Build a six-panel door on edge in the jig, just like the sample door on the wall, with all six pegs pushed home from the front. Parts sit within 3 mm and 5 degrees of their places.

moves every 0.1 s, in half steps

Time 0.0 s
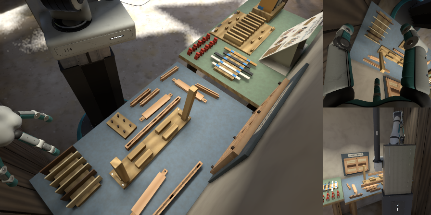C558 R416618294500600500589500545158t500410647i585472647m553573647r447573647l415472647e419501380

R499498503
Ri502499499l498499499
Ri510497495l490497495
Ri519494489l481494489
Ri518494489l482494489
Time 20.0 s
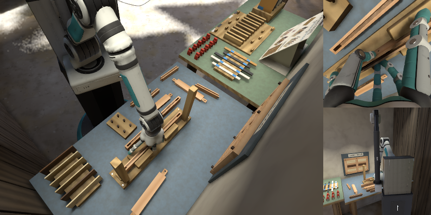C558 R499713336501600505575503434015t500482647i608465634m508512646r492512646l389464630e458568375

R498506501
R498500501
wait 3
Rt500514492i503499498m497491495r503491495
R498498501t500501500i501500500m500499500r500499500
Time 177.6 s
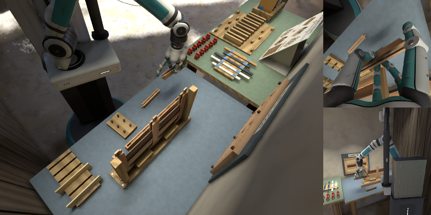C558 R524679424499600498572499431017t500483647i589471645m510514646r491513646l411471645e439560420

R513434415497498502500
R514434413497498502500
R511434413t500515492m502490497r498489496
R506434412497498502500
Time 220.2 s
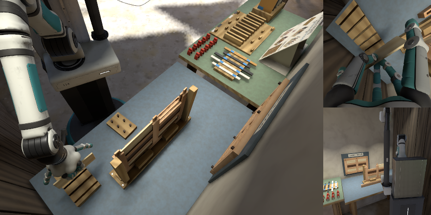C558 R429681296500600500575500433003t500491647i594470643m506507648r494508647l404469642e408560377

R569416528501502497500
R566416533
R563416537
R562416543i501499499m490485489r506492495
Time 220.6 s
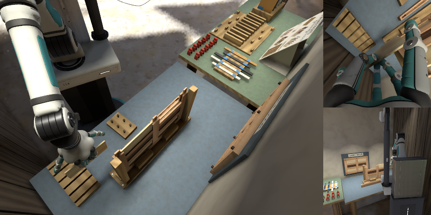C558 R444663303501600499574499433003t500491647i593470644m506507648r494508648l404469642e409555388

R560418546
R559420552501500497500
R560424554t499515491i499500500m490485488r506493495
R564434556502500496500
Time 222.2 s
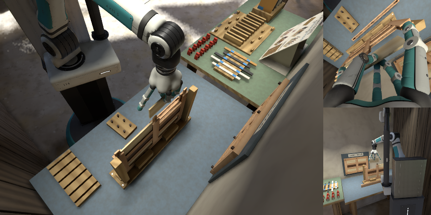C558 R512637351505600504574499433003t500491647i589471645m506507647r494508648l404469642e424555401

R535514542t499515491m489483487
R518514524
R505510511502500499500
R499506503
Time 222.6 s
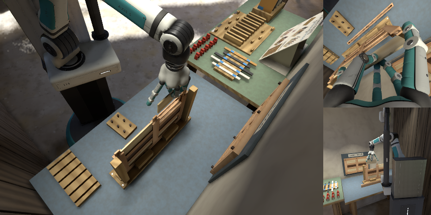C558 R518640357505600505574499433003t500491647i589471645m506507647r494508648l404469642e427556402

hold
Rt499515491m488483487
R496496501t499515491
Rt499515491
Rt499515491
Rt499515491
Rt499515491
Rt498515491
Rt498515491
Rt498515491
R496498501t498515491
Rt498515490
Rt498515490
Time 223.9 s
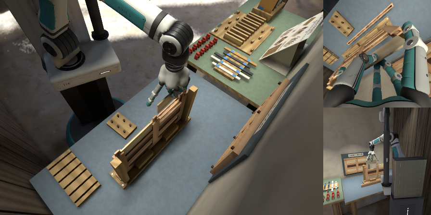C558 R517641357505600505574500433003t500491647i589471645m505507647r493508648l404469642e427556402

Rt498515490
Rt498515491
R496506501t498515491
R494520502498498501500t498515491
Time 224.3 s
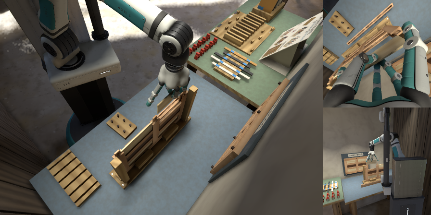C558 R517641357505600505574500433003t500491647i589471645m505507647r493508648l404469642e427556402

R494532502t498515491
R495534503t498515491
R497530499t498515491
R501522497t498515491
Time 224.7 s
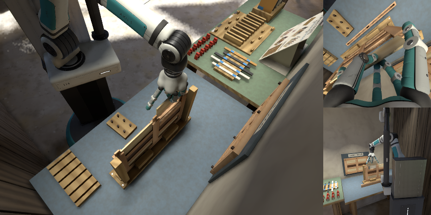C558 R517648357505600505575500434003t500491647i589471646m505507647r493508648l404469642e428556401

R501516497t498515491
R498510501t498515491
R497506502t498514492m492485490r509489492
Rt498514492
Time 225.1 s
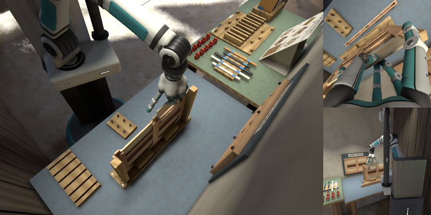C558 R517651357505600505575500434003t500491647i589471646m505507647r493508648l404469642e429557400

Rt498515491m490484488r509490492
Rt498515491
Rt498515491r508491493
Rt498515491
Rt498515491
Rt498515491
Rt498515491
R496506501499500498500t498515491m490484489
R496518501497500495500t498515491
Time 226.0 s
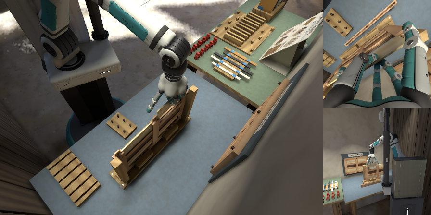C558 R517652357505600504575499433003t500490647i589471646m506507647r494508647l404469642e429557400

R497530502494500494500t498515491
R497536502494500494500t498515491
R497536502497500495500t498515491
R496528501t498515491
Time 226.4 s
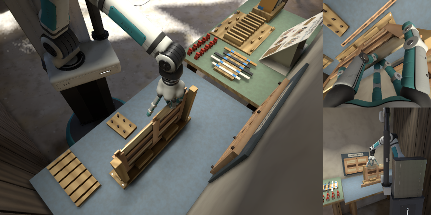C558 R517660357509600501575494434003t500490647i589471646m506507648r494508647l404469642e429557401

R496518501499500498500t498515491
R496512501t498515491m490484488
R497508502t498515491
Rt498515491
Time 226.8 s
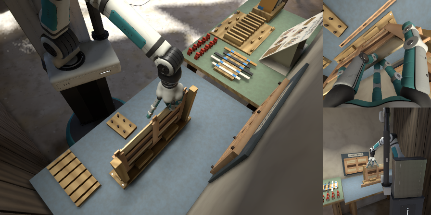C558 R517663357509600501574494434003t500490647i589471646m506507648r494508647l404469642e430557400

Rt498515491
Rt498515491m491484488
Rt498515491
Rt498515491
Rt498515491
Rt498515491
Rt498515491
Rt499508496m495491495r504495497
R497496499t500500499m500499500r500499500
Rt500499500m500501500r500501500
R498496501m500500499r500500499
R498490501t500500499m500501499r500501499
R498480501t500499499m501501499r500501499
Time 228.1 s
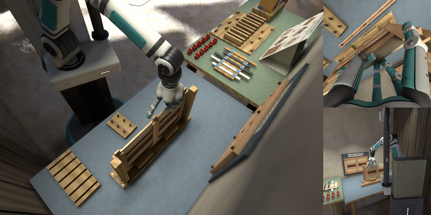C558 R517663357509600501575493434007t500488648i589471646m507509648r493509648l404469642e430557400

R496462501t500496499i502500499m503503499r498504499l499500499
R493444500t500492499i512496493m504506499r496506499l491497494
R481438501t500491500i513496492m505508500r495508500l490497493
R463446503t500490500i513496492m506509500r494509500l491497493
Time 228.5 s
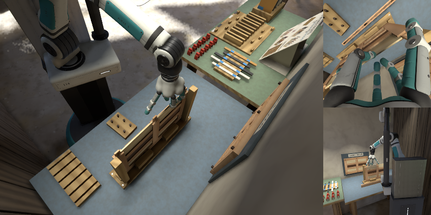C558 R516653357510600500574493434020t500481646i597468641m510513646r490514647l397467638e426555402

R443468505t500490500i512496491m506510500r494509500l495498496
R422496506t500489500i511497491m507510500r493509500
R411520507t500491500m506509500r494509500l496499496
R410534505i505499496l496499496
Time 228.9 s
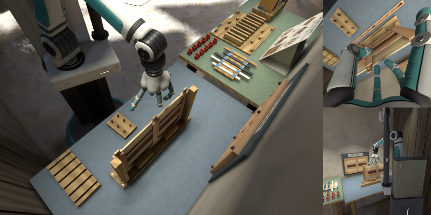C558 R501651358510600501574493434045t500468646i610464631m518524646r482524647l393465635e414551407

R417548498499500503500l494498494
R428558486i501499499r499501500l492497492
R439568474499502506500
R449576464498502508500
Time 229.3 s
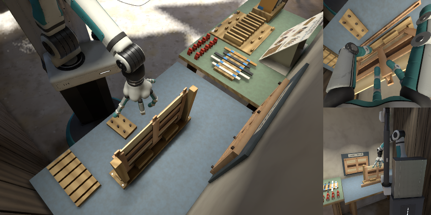C558 R487661356509600500575494434052t500466646i613464629m520527646r480528647l392465633e410550408

R452582460498500508500l496499496
R449584460499500506500
R447582464499500506500
R451580466499500506500
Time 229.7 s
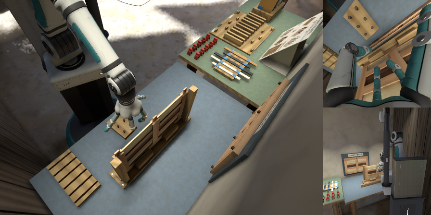C558 R475681347503600500574498433052t500466646i613463629m520527646r480527647l391465632e416553400

R462582465
R477584462499498503500
R492580462
R500572464
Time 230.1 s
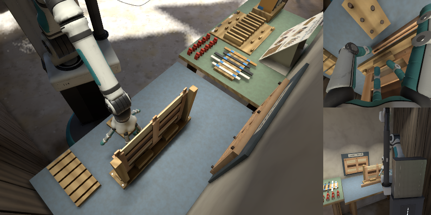C558 R470699339500600501575500434052t500466646i613463629m520527646r480527647l391465633e425559388

R503558472
R502540482
R501520490
R499506498
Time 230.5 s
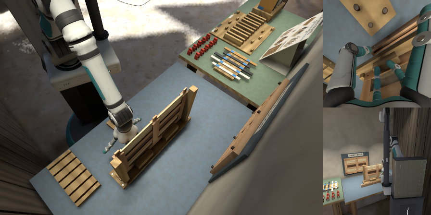C558 R471709335500600500575500434052t500466646i613463629m520527646r480527647l391465633e430565380

R498500501
hold
hold
hold
R497514499t500503500m498497500r502497500
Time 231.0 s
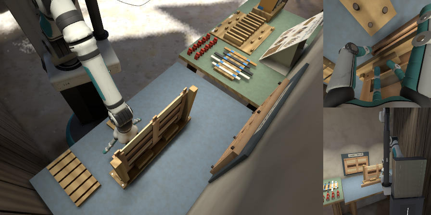C558 R471709335501600500575500434052t500466646i613463629m520527646r480527647l391465633e430565380

R497530499t500507500m496495500r504494500
R497544499t500510500m494492500r506492500
R498548501500502500500t500511500m493491500r507491500
R497546502t500511500m493490500r507491500
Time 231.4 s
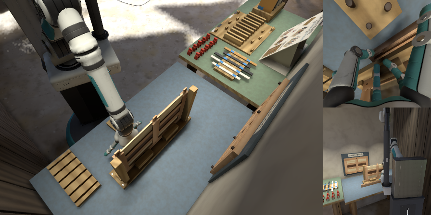C558 R471718335500600500575500434031t500476647i613463629m515518646r486518646l391465633e434569376

R499542498t500511500m493493501r507493501
R501532497t500503499m499501500r501501500
R501522497t500505497i498501502m499501499r501501499l498499498
R502518496t500507495i494502505m498499497r502499497l501500501
